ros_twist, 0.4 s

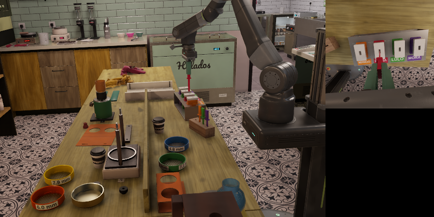R 379 -454 243, 0 0 -100, 12 -99 0, 7. Base. Camera 589 1260 657, -3 -94 -34, -100 5 -4

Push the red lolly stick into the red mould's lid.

twist: {linear: {x: 0.000, y: 0.002, z: -0.075}, angular: {x: 0.00, y: 0.00, z: 0.00}}
gripper: {position: 0.000}
cmd_vel: {linear: {x: 0.000, y: 0.000}, angular: {z: 0.000}}
